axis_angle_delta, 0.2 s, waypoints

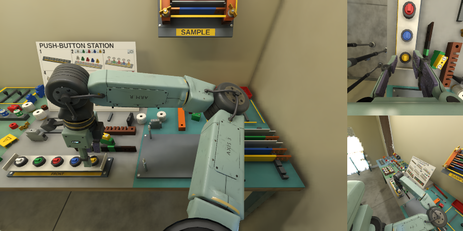R 373 361 77, -9 18 -98, 89 45 0, 38. Base. Camera 232 31 484, 67 27 -69, 38 -93 0

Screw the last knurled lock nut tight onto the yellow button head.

position: -0.1 0.0 0.1; rotation: -0.06 -0.04 1.00 17.8
base: 0.0 0.0 0.0
